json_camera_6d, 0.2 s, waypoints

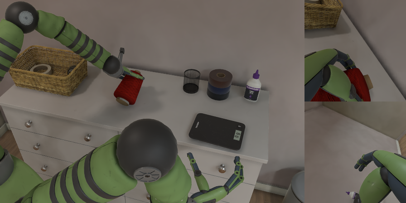R 181 171 904, 15 -74 65, 99 10 -11, 118, tips 15 -28 141, 23 110 144, 6 110 144. L -86 -116 1473, 68 25 69, 69 8 -72, 90, tips 14 13 144, 23 -91 144, 6 -92 144. Camera 944, 0 -78 -63
{"right": {"position": [0.181, 0.171, 0.904], "rotation": [-0.016, -0.662, -0.750, 0.988, 0.102, -0.112], "gripper": 0.118, "thumb": [0.015, -0.028, 0.141], "index": [0.023, 0.110, 0.144], "middle": [0.006, 0.110, 0.144]}, "left": {"position": [-0.086, -0.116, 1.473], "rotation": [0.230, -0.966, 0.119, 0.691, 0.076, -0.718], "gripper": 0.090, "thumb": [0.014, 0.013, 0.144], "index": [0.023, -0.091, 0.144], "middle": [0.006, -0.092, 0.144]}}

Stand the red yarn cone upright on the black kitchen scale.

{"right": {"position": [0.181, 0.171, 0.904], "rotation": [-0.017, -0.662, -0.749, 0.988, 0.102, -0.112], "gripper": 0.118, "thumb": [0.015, -0.028, 0.141], "index": [0.023, 0.110, 0.144], "middle": [0.006, 0.110, 0.144]}, "left": {"position": [-0.081, -0.114, 1.440], "rotation": [0.178, -0.982, -0.062, 0.596, 0.158, -0.788], "gripper": 0.075, "thumb": [0.015, -0.023, 0.150], "index": [0.021, -0.065, 0.141], "middle": [0.006, -0.075, 0.141]}}
